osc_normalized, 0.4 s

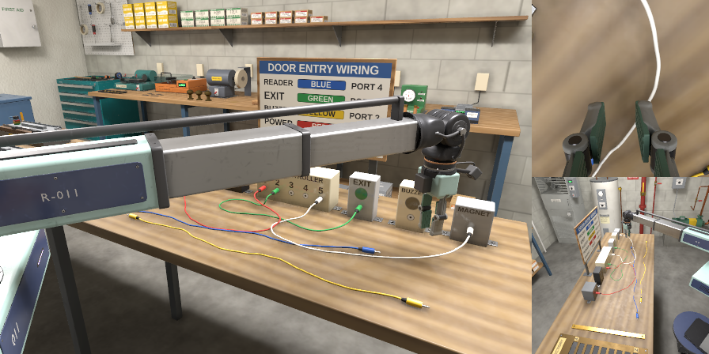R 949 21 940, 1 -1 -100, -8 -100 0, 26. Base. Camera 323 -562 1345, 34 88 -35, 93 -36 -1

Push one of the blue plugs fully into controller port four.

[-0.215, 0.119, -0.001, 0.004, 0.010, -0.452, 0.45, 0.000, 0.000, 0.000]
